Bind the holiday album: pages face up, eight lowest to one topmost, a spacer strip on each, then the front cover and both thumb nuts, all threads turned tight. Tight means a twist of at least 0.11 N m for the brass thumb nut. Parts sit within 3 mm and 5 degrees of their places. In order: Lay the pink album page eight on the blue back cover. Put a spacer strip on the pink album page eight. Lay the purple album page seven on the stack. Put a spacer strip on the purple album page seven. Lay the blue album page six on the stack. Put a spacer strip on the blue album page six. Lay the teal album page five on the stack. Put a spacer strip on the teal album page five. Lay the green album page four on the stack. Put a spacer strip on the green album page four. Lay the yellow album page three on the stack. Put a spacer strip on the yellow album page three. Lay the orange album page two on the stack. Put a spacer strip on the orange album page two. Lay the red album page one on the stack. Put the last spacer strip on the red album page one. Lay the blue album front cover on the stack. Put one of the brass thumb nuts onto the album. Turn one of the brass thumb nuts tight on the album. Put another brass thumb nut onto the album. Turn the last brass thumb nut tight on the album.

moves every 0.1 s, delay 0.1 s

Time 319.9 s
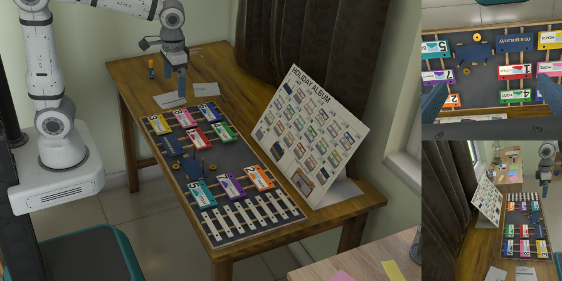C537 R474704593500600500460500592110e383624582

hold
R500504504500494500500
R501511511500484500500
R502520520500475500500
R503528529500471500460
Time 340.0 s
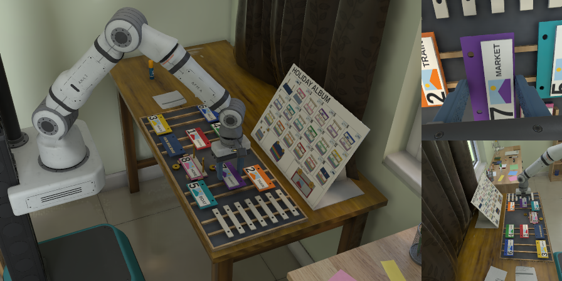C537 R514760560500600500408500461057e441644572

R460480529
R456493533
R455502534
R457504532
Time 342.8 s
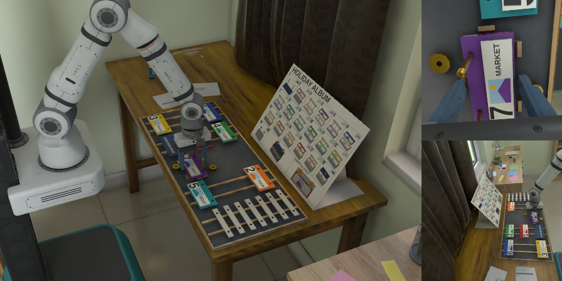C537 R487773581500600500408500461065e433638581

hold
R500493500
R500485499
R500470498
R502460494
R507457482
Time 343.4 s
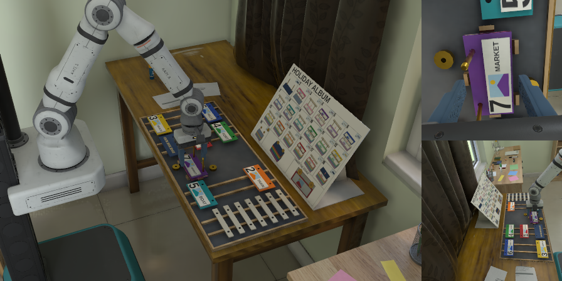C537 R487765580500600500408500461065e425634581

R512465469500500500460
R517482457500500500460
R519498451500500500460
R520508448500500500462
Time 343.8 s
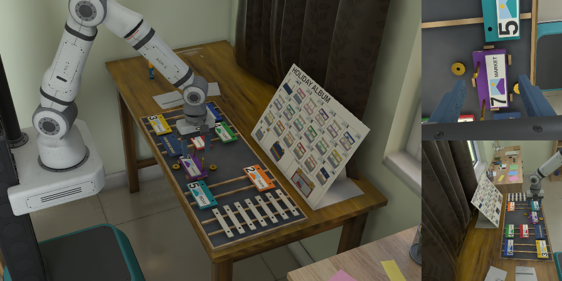C537 R491753570500600500408500461060e422633577

R520511448
R520512449499500500500
R521513448
R521514448
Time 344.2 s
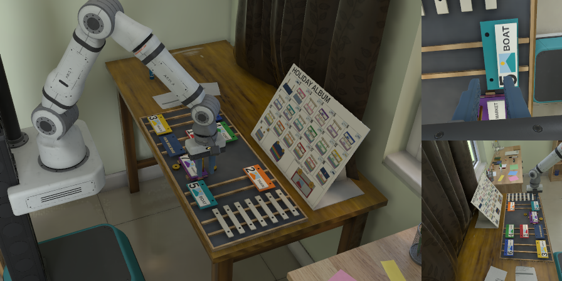C537 R499757549500600501408500461024e430638568

R520513448
R519514450
R518514452
R514515463
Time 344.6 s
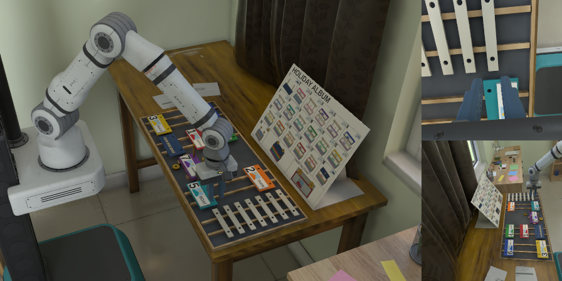C537 R506763528500600500408500461022e439646557

R510513475
R505508489
R502503496
hold
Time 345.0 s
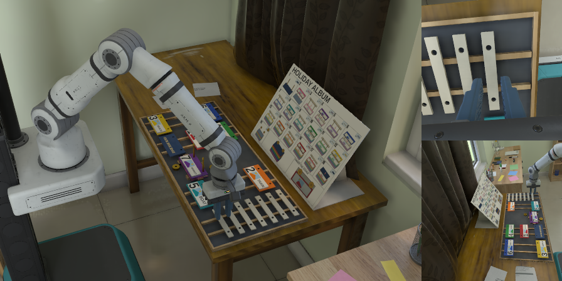C537 R510768517500600500408500461022e444653550

hold
R500508501
R500515501
R500517501
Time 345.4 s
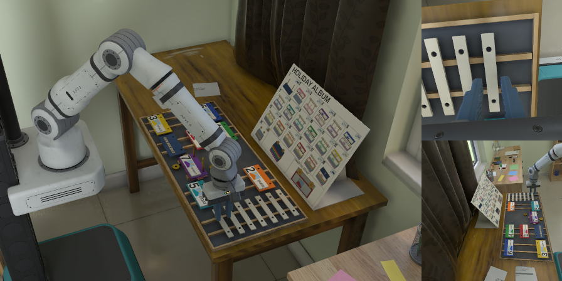C537 R510770517500600500408500461022e445654549

R500511500
R500505500
hold
hold
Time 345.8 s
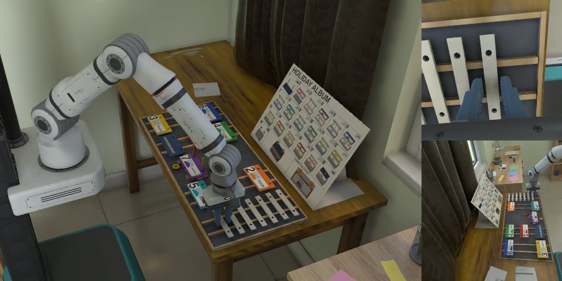C537 R511774517500600500408500461022e446656549

R500500500500500500478
hold
hold
hold
R499499500
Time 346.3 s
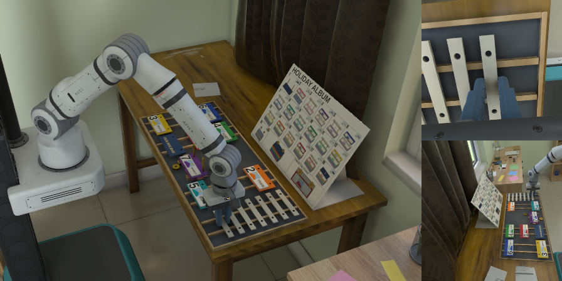C537 R511774517500600500408500461015e446656549

hold
hold
hold
R500493500
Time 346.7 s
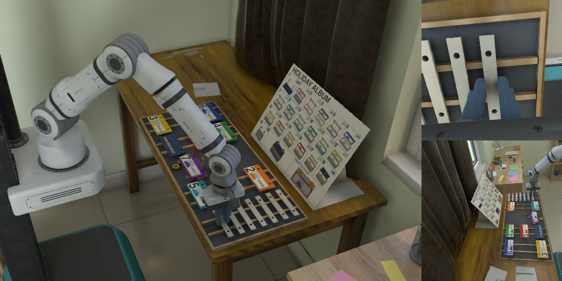C537 R510774517500600500408500461015e446655549

R500486503
R496480515
R491479530
R487478542
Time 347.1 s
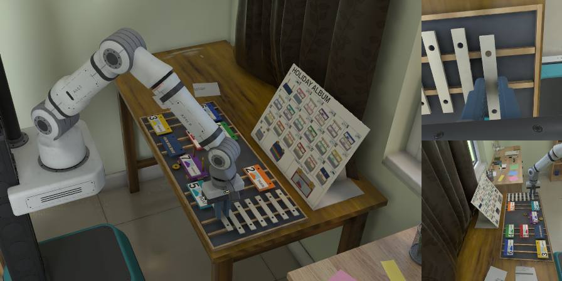C537 R510768520500600500408500461015e444653551

R485479549
R484481551
R483483552
R483486553
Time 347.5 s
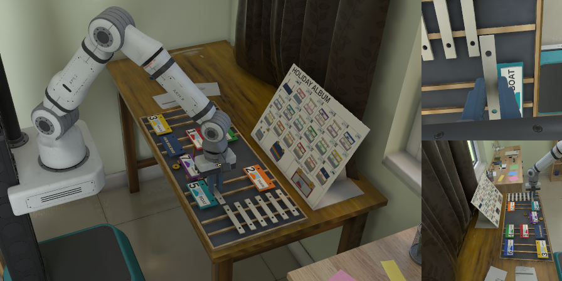C537 R503759542500600499408500461015e434641564

R483490554
R483493554
R483496554
R484498553
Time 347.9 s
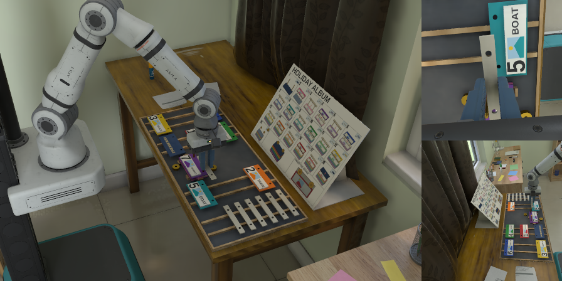C537 R498756562500600499408500461015e429637572

R485499551
R487500541
R490500530
R495500516
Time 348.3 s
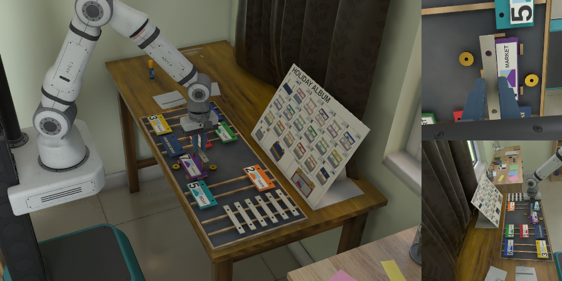C537 R492756581500600500408500461015e424634582

hold
hold
hold
hold
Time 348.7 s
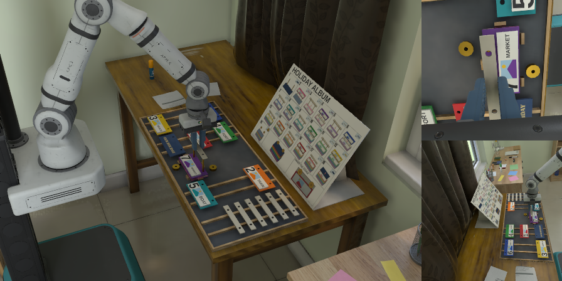C537 R491756583500600500408500461015e423633582

R501502499
R501505499
R500508499500501500500
R500509500
R500512500
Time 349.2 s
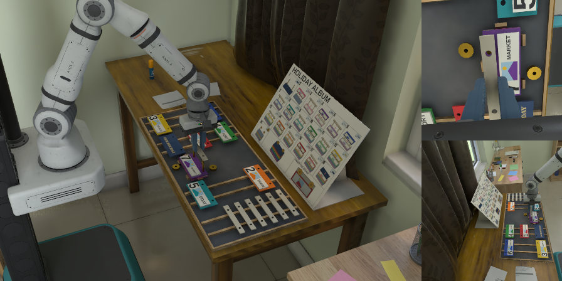C537 R492758583500600500408500462015e425634582

R500515500
R500520500
R500523500
R500522500
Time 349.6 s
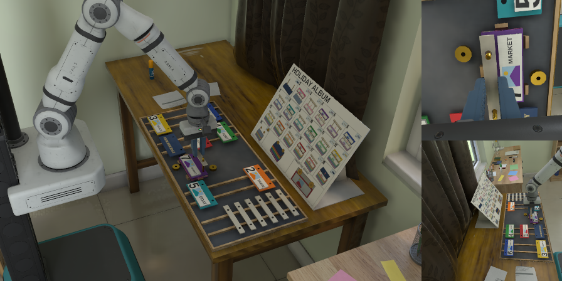C537 R492765583500600500408500462015e431637582

R499516500
R499510500
R500506500500500500510
R500502500500500500508
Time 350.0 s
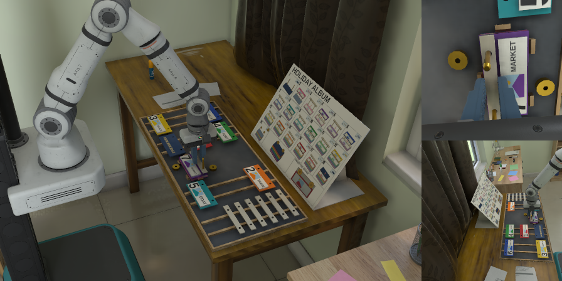C537 R492771583500600500408500462015e434639582

R500500500
hold
hold
hold
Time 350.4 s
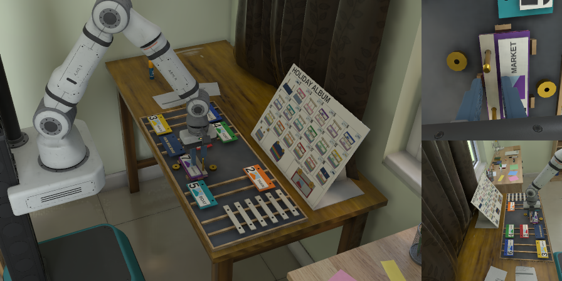C537 R492771583500600500408500462023e434639582

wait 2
R500493500
R500484501
R501470503
R501462508500500500540
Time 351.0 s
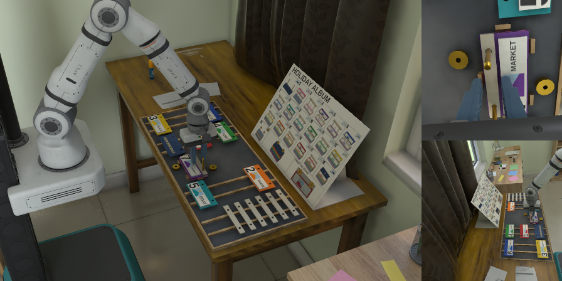C537 R492767583500600500408500462023e430637582

R502461521500500500540
R503468535500500500540
R505484547500500500540
R505498552500500500532
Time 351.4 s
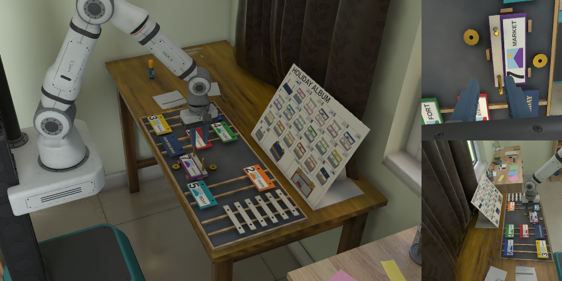C537 R492754590500600500408500462035e423633585

R505507554
R505509554
R505511554
R505511554
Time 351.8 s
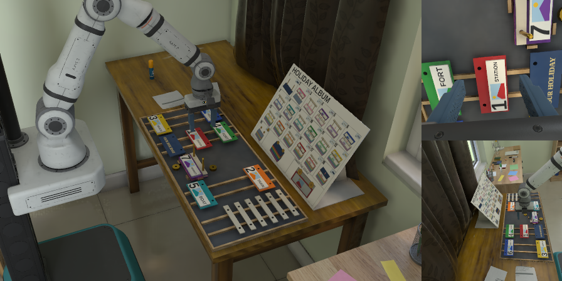C537 R495755612500600499408500462067e426636594

R505511554
R505510554
R505510554
R505511554
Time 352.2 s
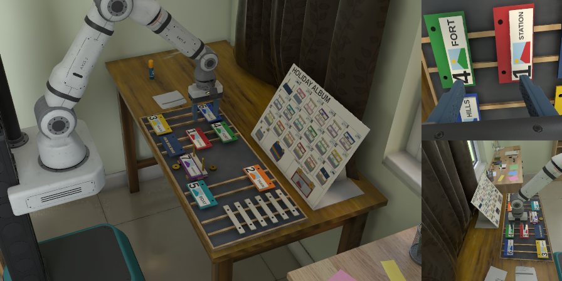C537 R498760636500600500408500462067e433642607

R505511553
R505512550501499500500
R504512539
R502512525
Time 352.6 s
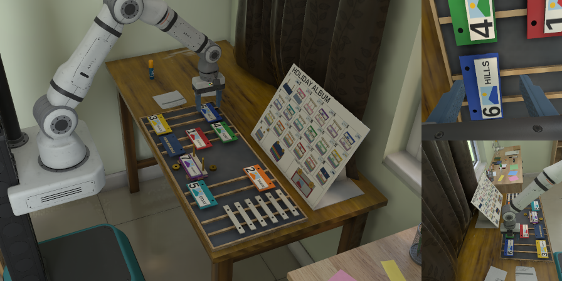C537 R500765657500600500408500461067e438650618

R501508512
hold
hold
hold
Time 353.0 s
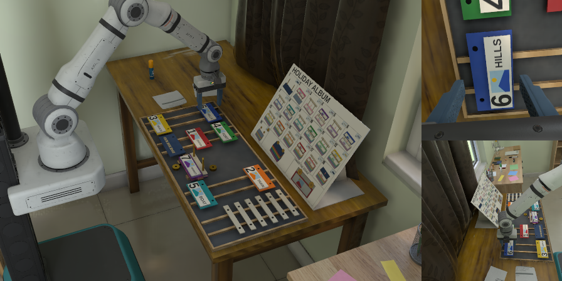C537 R500767661500600500408500461067e439652620

hold
R500509499
R499518498
R499520498
R499512499
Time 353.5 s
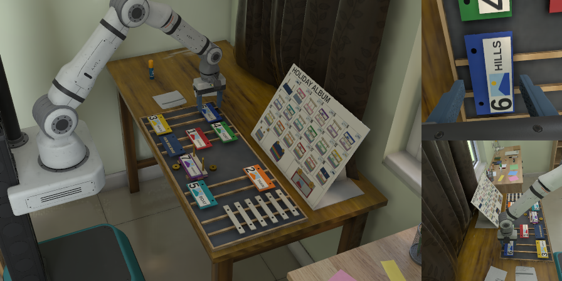C537 R500772661500600500408500461067e441654621

R500505500
hold
hold
R499499500500500500475
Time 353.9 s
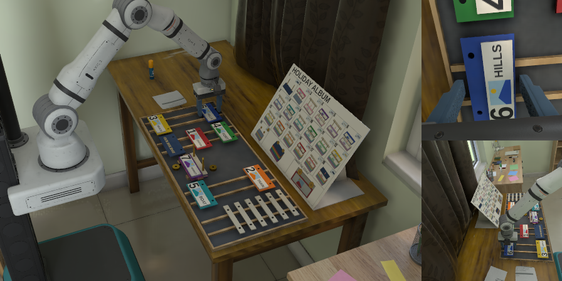C537 R500774661500600500408500461067e441655621

hold
hold
hold
hold
